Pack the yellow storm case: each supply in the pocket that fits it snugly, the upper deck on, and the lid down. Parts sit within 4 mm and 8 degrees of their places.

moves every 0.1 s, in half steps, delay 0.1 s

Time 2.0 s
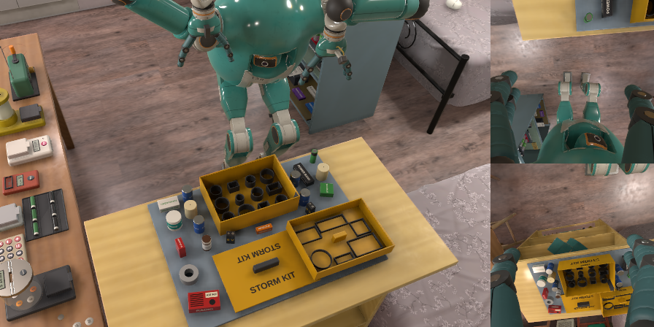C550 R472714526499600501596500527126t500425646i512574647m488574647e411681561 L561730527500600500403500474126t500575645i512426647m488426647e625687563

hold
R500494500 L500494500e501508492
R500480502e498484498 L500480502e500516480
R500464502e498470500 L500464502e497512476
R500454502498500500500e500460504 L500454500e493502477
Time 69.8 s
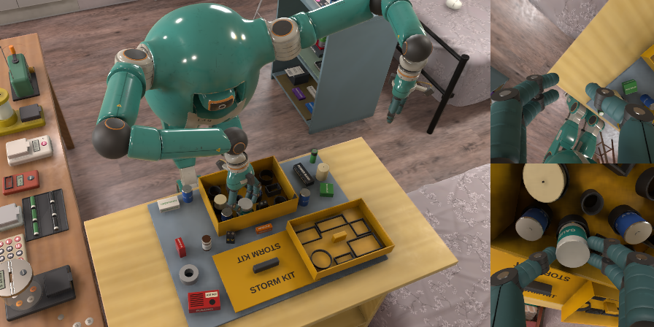C550 R503778442514598487562501579035t500474645i512526646m488525646e425699430 L612742501500600500452500412032t500525646i512476647m488476647e605692575

R498526499
R498524499
R500520500
R499514502
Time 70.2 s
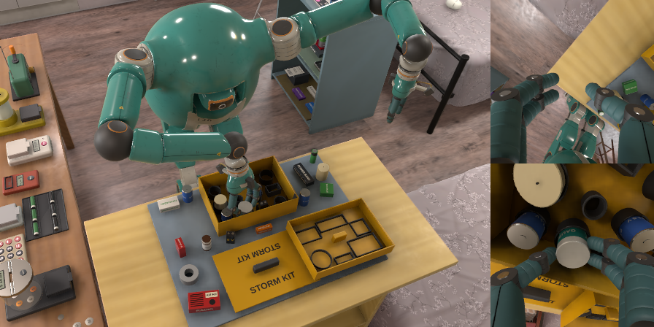C550 R503782442515598487562501579034t500474645i512525646m488525646e426701429 L612742501500600500452500412032t500525646i512476647m488476647e605692575

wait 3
R498502499t500504499i500497499m500497499
R498500499t500501500i500500501m500499500
R498500499t500498500i500502500m500501500
R498498499501504503500t500497500i500503500m500502500
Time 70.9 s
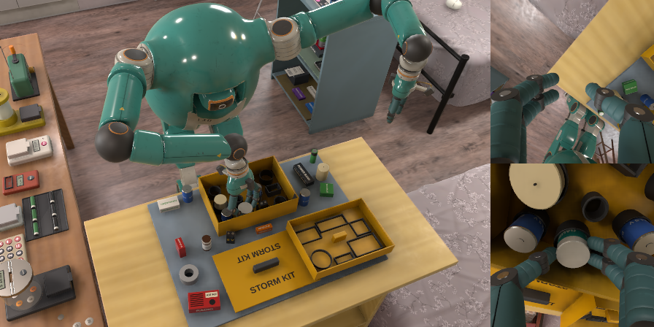C550 R503783442514598487562501579036t500473645i512526647m488526646e426702429 L612742501500600500452500412032t500525646i512476647m488476647e605692575

R499482497504516502500t500497500m500503500
R499466497508528501500i500502500
R497460492510534502500
R493462486510536502500
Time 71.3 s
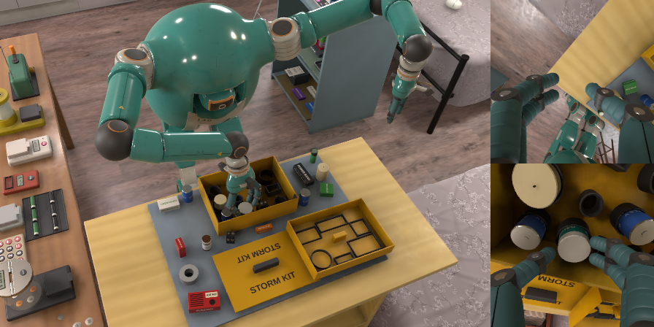C550 R502779442512599489570500571042t500470645i512529647m488529646e426700430 L612742501500600500452500412032t500525646i512476647m488476647e605692575

R490466477508536501500t500499500i500501500m500501500
R486474471507534503500e486484503
R483480467509534504500e486486503
R484484465507536503500t500499500
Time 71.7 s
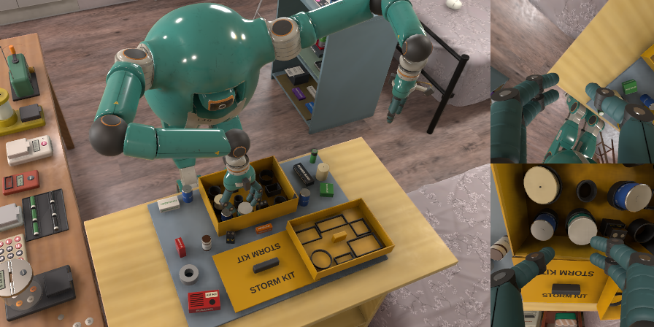C550 R500771436507600493588497547043t500469645i512530647m488530646e423696430 L612742501500600500452500412032t500525646i512476647m488476647e605692575

R483488463507536503500
R483490463507536505500
R481496462507536505500
R481500462507536505500
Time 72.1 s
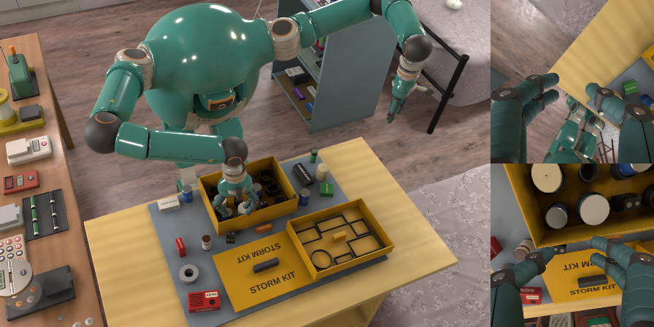C550 R496769430504600497597497524044t500469645i512530647m488530646e421696430 L612742501500600500452500412032t500525646i512476647m488476647e605692575

R483510467505536504500
R487518473504534506500
R493514484503520503500e504502500
hold
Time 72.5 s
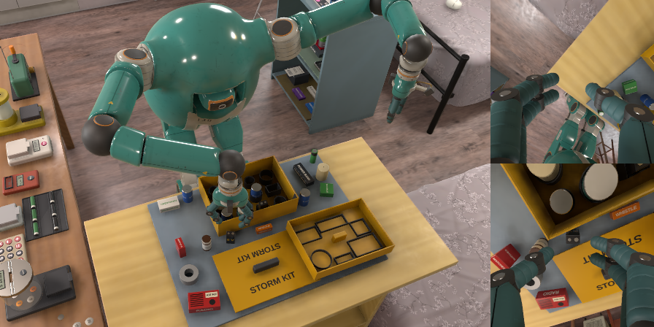C550 R492770422499600501600501496044t500469645i512530647m488530646e420697430 L612742501500600500452500412032t500525646i512476647m488476647e605692575

hold
hold
R500520500t500503500i500496500m500496500
R503542499498498499500t500504500i500495500m500495500
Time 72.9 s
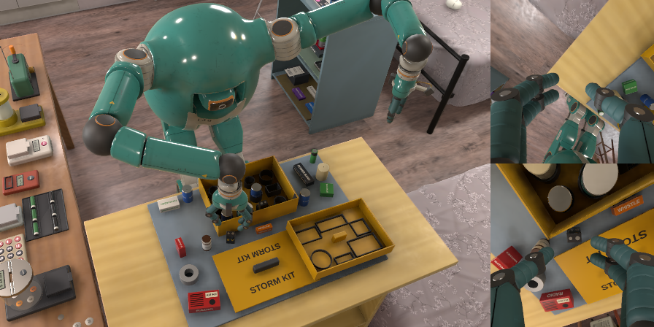C550 R492771422499600501600501494044t500469645i512530647m488530646e420698430 L612742501500600500452500412032t500525646i512476647m488476647e605692575

R503552499498496499500t500504500i500495500
R502548501t500504500i500496500m500496500
R502540501t500500501i500499500m500499500
R500530500t500503499i500497499m500497499
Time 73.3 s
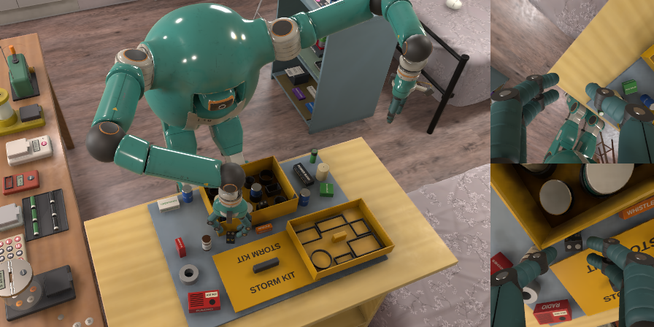C550 R493781422500600501600501496035t500473645i512525647m488525646e421702429 L612742501500600500452500412032t500525646i512476647m488476647e605692575

R500516500t500502500i500499500m500499500
Ri500498500m500499500
R500500500t500505499i500496499m500497499
Rt500501500i500500501m500500501
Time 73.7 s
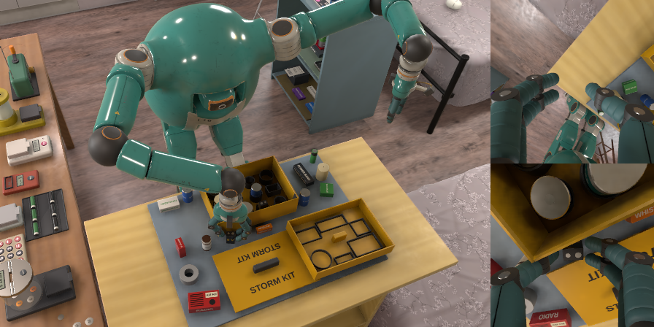C550 R493785422500600501600500496029t500476645i512522646m488523646e422705429 L612742501500600500452500412032t500525646i512476647m488476647e605692575

Rt500502500i500498500m500498500
Rt500503501i500496501m500497501
Ri500495500m500496500
Rt500504500i500495500m500496500
Rt500505500i500499500m500495500
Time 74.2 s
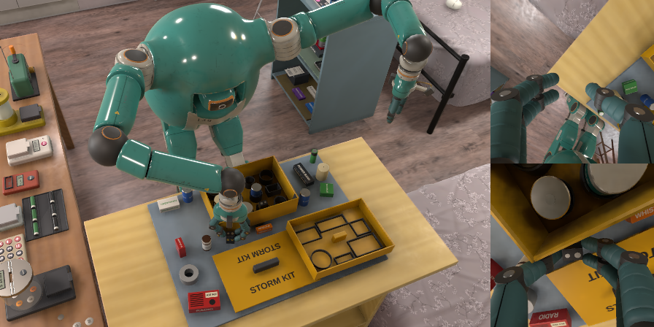C550 R493785422500600501600500496021t500480646i512518647m488519647e422705429 L612742501500600500452500412032t500525646i512476647m488476647e605692575

Rt500499500
Rt500504498i500495498m500498499
Rt500510496i500490497m500494497
Rt500513496i500490497m500493497
hold
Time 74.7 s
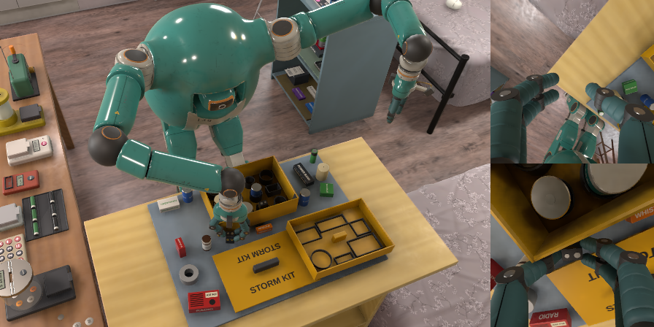C550 R493785422500600501600500496020t500481645i512517647m488518646e422705429 L612742501500600500452500412032t500525646i512476647m488476647e605692575

R500494500t500511496i500490497m500492498
R500480500500494500500e499484502
R500460500500488500500t500511495i500489496m500492497e497474503
R500432500500486500500t500512495m500491497e493466506
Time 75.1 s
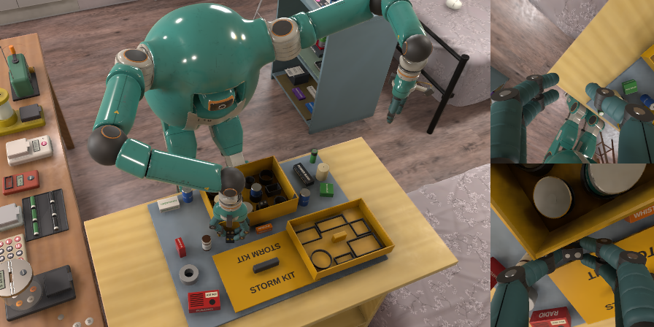C550 R493783422500600501600500498019t500482645i512517647m488518646e422703429 L612742501500600500452500412032t500525646i512476647m488476647e605692575

R501412503500486500500e494456508
R500408515500486500500
R500416532500488500500t500513495i500489496
R501442561500486500500t500514495i500488496m500490497
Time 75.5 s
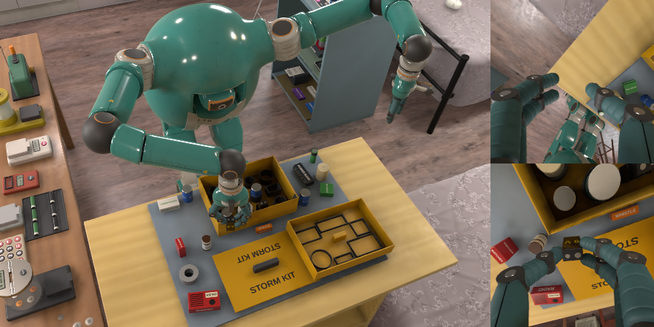C550 R493766423500600500600500508018t500482645i512517647m488517646e420694431 L612742501500600500452500412032t500525646i512476647m488476647e605692575

R500470584499486502500t500515494i500487495m500489496
R500494595499486502500e508480506
R502508596502486501500e514486503
R501520593502486501500e523496501
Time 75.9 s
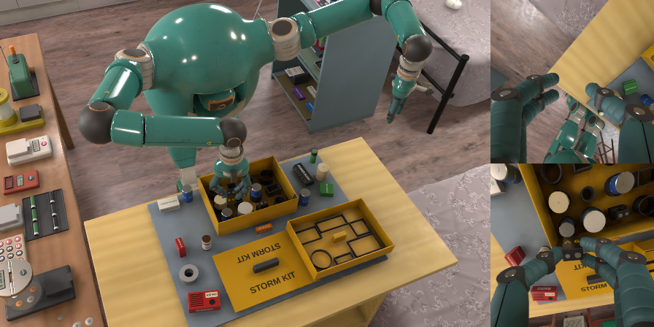C550 R493758440499600499598501519018t500482645i512517647m488517646e420689432 L612742501500600500452500412032t500525646i512476647m488476647e605692575

R500530591502488501500e529504499
R500544584502488501500e534510497
R500552574500486500500
R499550549500486500500
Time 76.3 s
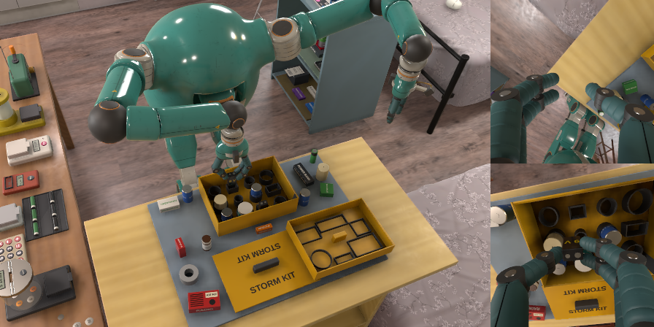C550 R493766462499600500595501530018t500482645i512517647m488517646e428690432 L612742501500600500452500412032t500525646i512476647m488476647e605692575

R500544526503486499500
R501526509
R499508502500498500500
hold
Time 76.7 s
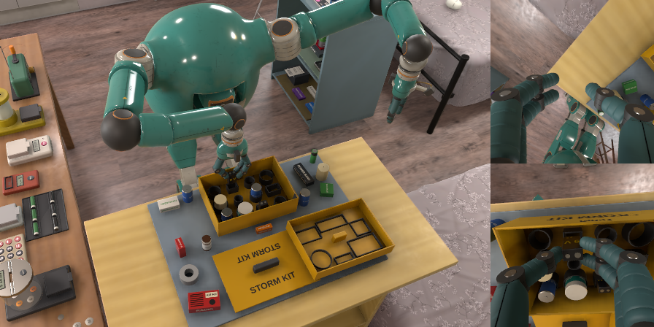C550 R493774467499600500593501537018t500482645i512517647m488517646e431694431 L612742501500600500452500412032t500525646i512476647m488476647e605692575

hold
R501510498502502494500
R502518496506502492500
R499520497
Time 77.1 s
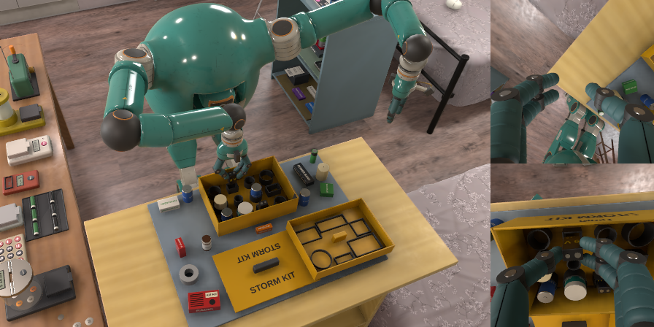C550 R493775467501600500593499537018t500482645i512517647m488517646e430695431 L612742501500600500452500412032t500525646i512476647m488476647e605692575

R501520498501500498500
R502522501
R500522500
R500522500
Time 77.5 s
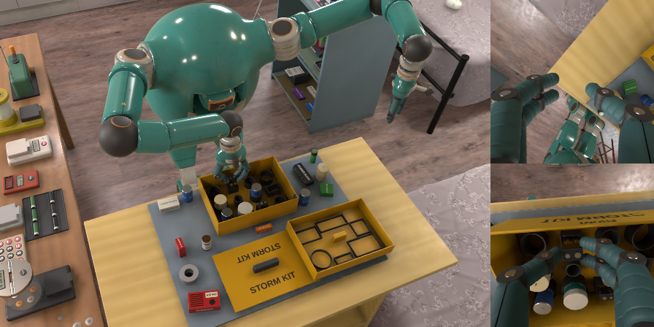C550 R493780466503600502593496536018t500482645i512517646m488517646e429699430 L612742501500600500452500412032t500525646i512476647m488476647e605692575

R500524500
R500524500
R500520500
R500512500
